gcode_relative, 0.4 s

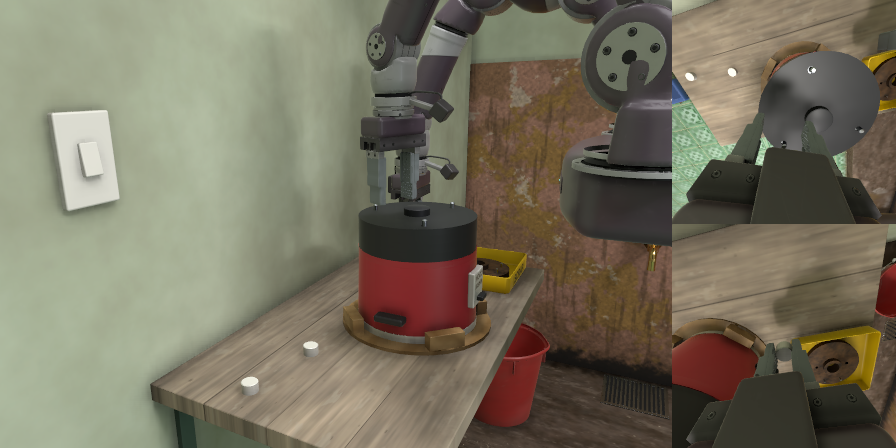R 465 -167 112, 1 0 -100, 0 -100 0, 23. L 399 62 238, 0 -1 -100, -41 -91 1, 55. Base. Camera 59 804 402, 50 -83 -25, -86 -51 -3

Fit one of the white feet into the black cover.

T1 G91 G1 X-37.2 Y33.0 Z90.8 A0.0 B0.0 C0.0 S1.2
T2 G91 G1 X37.7 Y102.8 Z-16.4 A0.2 B-0.1 C-12.3 S50.1
